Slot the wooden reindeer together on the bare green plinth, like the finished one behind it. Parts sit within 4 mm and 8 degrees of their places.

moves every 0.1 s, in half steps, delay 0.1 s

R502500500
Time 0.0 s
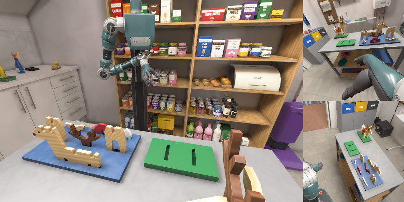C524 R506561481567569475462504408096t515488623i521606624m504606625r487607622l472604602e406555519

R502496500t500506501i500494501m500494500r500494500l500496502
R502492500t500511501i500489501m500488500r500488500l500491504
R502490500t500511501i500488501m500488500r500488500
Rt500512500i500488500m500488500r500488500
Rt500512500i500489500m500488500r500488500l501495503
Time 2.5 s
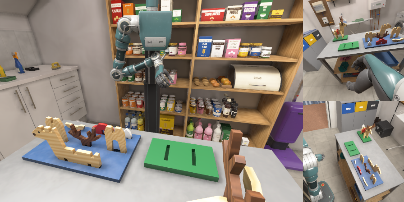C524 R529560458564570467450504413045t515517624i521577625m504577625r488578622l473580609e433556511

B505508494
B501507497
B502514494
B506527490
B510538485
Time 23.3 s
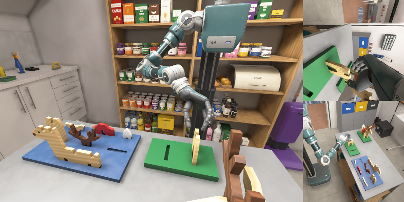C524 R537565351481565427598509483037t514521625i521574626m504573625r488571622l472573610e491537462

R413458514499536498500e485488540
R399474516497540499500
R394478515497542499500
R392482516497542499500
R390486515498542501500
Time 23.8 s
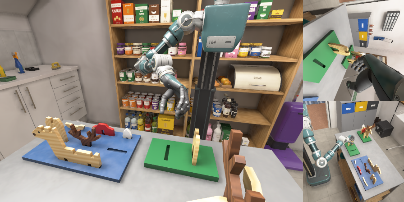C524 R512555354460565435588507453042t515518624i521576626m504575625r487576622l472577610e487534470

R390492515498542501500e501498530
R388496515500540500500e503502525
R388502515499538498500
R386506516498536501500
R386512516498534501500
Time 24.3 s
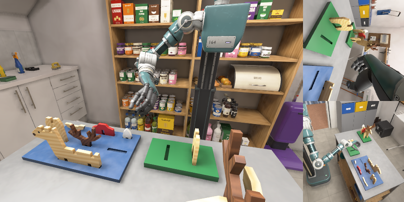C524 R483554358441565452567506426042t515518624i521576626m504575625r487576622l472577610e487533477

R386516516498532501500
R387518514498532501500e506506498
R387518514500532500500e509510490
R389518513499534498500e508510482
R388516515497536499500
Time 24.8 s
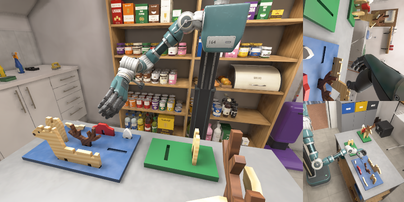C524 R453558363430565470543505410042t515518624i521576626m504575625r487576622l472577610e488533478

R390514515498538501500
R389510513498540501500
R393508511498542501500
R395506511497542499500
R401504510499540498500
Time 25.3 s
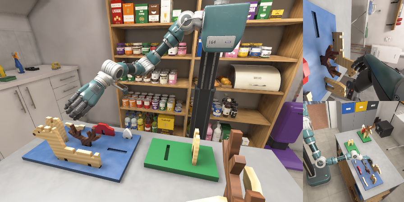C524 R424562367424565494510503401042t515518624i521576626m504575625r487576622l472577610e489536469

R403502510500540500500
R417502508498536501500
R434504506498528501500
R458510503498518501500
R479514502
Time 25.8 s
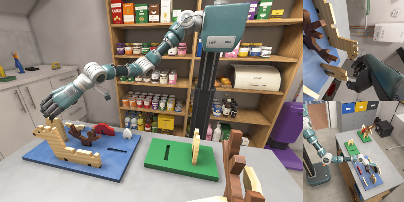C524 R402564370427566516481502402042t515518624i521576626m504575625r487576622l472577610e489534454

R496512501501504502500
R503504501
hold
hold
hold
R503508503t500506500i500493499m500495500r500495500l501497500
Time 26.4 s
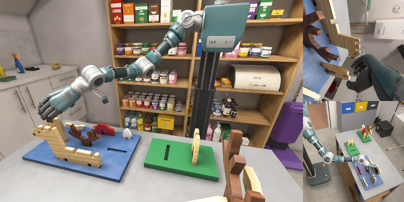C524 R400566370427565518478502403042t515518624i521576626m504575625r487576622l472577610e490533450

R506520504
R506526504501502502500t500506500m500495500r500495500l500497500
R505524502t500505500i500496500m500495500r500495500l500497500
R503522501t500504500i500496500m500495500r500495500l500497500
R503524501t500504500m500495500r500495500l500496500
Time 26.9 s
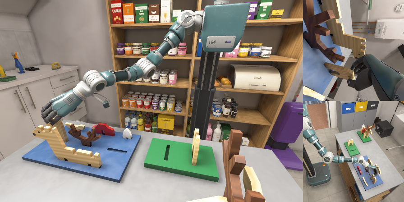C524 R401571370426565519477502403027t515525625i521568625m504568625r487569622l472573610e491534450

R503524501t500505500i500496500m500495500r500494500l500496500
R504524500t500505500i500496500m500495500r500495500l500495500
R504524500t500505500i500496500m500495500r500494500l500495499
R503522503t500505500i500496500m500495500r500494500l500494499
R503516503t500505500i500496500m500495500r500494500l500494500
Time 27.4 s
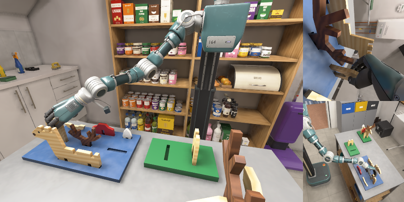C524 R401578370426565519477502403014t515532625i521562625m504561625r487561622l472566609e492535448

R503508501t500505500i500496500m500495500r500494500
Rt500500499i500496500m499500500r500494500l500495500
Rt500503499i499500500m500499499r500497500l500494500
R503500503t501510497i499498499m500497498l500494500
Rt502517495i499495498m500495498
